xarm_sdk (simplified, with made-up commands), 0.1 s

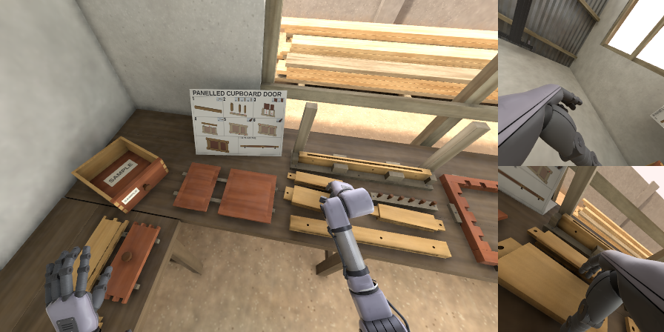R 506 -400 46, 0 0 -100, 88 -48 0, 90, tips 15 -5 125, 25 99 125, 5 99 126, -15 100 122, -39 97 106. L 397 330 231, 98 0 -18, -18 0 -98, 96, tips 15 12 123, 26 -105 124, 5 -106 125, -16 -106 122, -40 -102 103. Base. Head -12 54. Camera 232 -15 752, 58 -12 -81, -21 -98 0
right.set_servo_cartesian([506.5, -399.9, 46.5, 179.8, -0.2, 61.5])
right.set_gripper_position(793)
right.move_thumb(15.0, -5.5, 124.6)
right.move_index(25.3, 98.9, 125.3)
right.move_middle(5.0, 99.2, 125.5)
right.move_ring(-15.5, 99.5, 121.8)
right.move_little(-38.7, 97.4, 105.6)
left.set_servo_cartesian([397.3, 329.6, 230.7, -100.2, 0.1, -89.8])
left.set_gripper_position(850)
left.move_thumb(15.0, 12.0, 123.1)
left.move_index(25.9, -105.5, 124.4)
left.move_middle(5.0, -106.2, 125.3)
left.move_ring(-16.1, -106.3, 121.7)
left.move_little(-39.7, -102.0, 103.2)
base.move(0.0, 0.0, 0.0)
head.move(-11.9, 53.9)

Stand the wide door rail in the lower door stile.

right.set_servo_cartesian([506.5, -400.0, 29.3, 179.7, -0.1, 61.5])
right.move_thumb(15.1, -5.6, 124.7)
right.move_index(24.9, 99.1, 125.5)
right.move_middle(5.0, 98.6, 125.7)
right.move_ring(-15.9, 99.3, 121.8)
right.move_little(-39.1, 97.3, 105.7)
left.set_servo_cartesian([397.2, 329.9, 230.9, -100.2, 0.1, -89.8])
left.move_index(25.9, -105.4, 124.4)
base.move(0.1, 0.1, 0.0)
